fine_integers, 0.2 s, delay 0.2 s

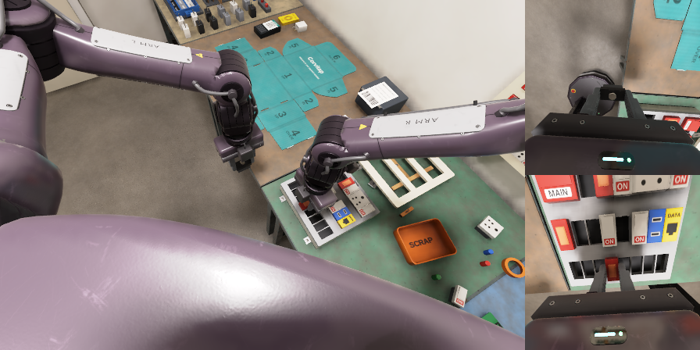R 395 -26 55, 0 0 -100, -71 -70 0, 21. L 433 178 110, 0 0 -100, 71 -71 0, 44. Base. Camera 118 20 709, 44 14 -89, 30 -95 0
39523,-2572,5487,28978,-12061,-40,2102,43302,17780,10957,29017,11977,54,4364,0,0,0

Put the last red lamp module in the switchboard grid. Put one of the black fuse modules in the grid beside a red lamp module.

39486,-2434,5825,29019,-12079,-102,3302,43244,17823,10937,29006,11977,49,3385,-3,1,4
